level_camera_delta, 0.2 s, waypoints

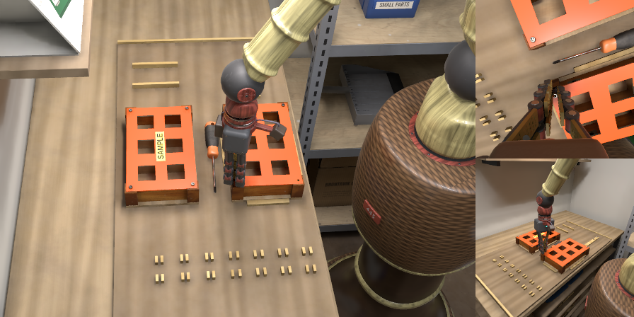R 56 1119 923, 0 100 0, 20 0 98, 8. Base. Camera 1208, 4 75 66, 100 -5 0

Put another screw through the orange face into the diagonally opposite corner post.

R502501503500558500498 B501500500
